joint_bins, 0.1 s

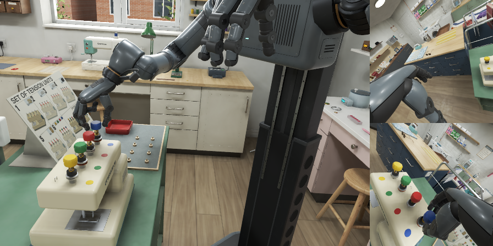R joints 16 41 -33 109 13 -76 58, 577 -229 252, -1 0 -100, 97 -24 -1, 35, tips 17 21 123, 26 72 125, 6 73 125, -13 40 67. L joints 37 67 -12 127 61 -95 48, 548 258 542, 0 0 -100, -100 0 0, 96, tips 17 13 122, 29 -106 123, 6 -107 125, -18 -107 121. Torso joints 865. Camera 858 515 597, -59 -70 -40, -78 62 6

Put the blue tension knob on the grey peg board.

135 111 128 115 112 102 158 95 128 128 128 128 128 128 128 128 128 128 128 128 128 128 128 128 128 128 128 255 128 128 128 128 128 128 128 128 128 128 128 128 128
